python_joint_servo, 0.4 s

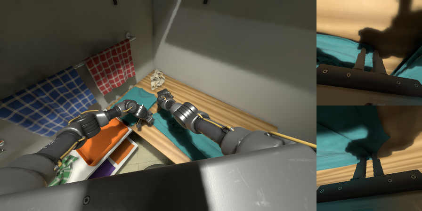R joints 46 -9 -32 20 30 -63 57, 666 -219 18, 23 -45 -86, 83 56 -7, 16. L joints 51 8 -81 65 -50 -27 71, 524 -20 18, 16 -35 -92, 83 56 -7, 18. Torso joints 889. Base. Head -9 54. Camera 120 -11 775, 58 -9 -81, -15 -99 0
right.servo_j([0.804, -0.166, -0.566, 0.354, 0.525, -1.095, 1.001])
right.gripper.move(0.016)
left.servo_j([0.887, 0.134, -1.416, 1.139, -0.865, -0.466, 1.246])
left.gripper.move(0.018)
torso.move(0.889)
base.move(0.000, 0.000, 0.000)
head.move(-0.151, 0.951)

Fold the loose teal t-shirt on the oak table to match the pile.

right.servo_j([0.768, -0.150, -0.568, 0.422, 0.578, -1.118, 0.946])
right.gripper.move(0.006)
left.servo_j([0.877, 0.131, -1.419, 1.150, -0.857, -0.480, 1.249])
left.gripper.move(0.005)
base.move(0.000, 0.000, 0.001)
head.move(-0.149, 0.950)
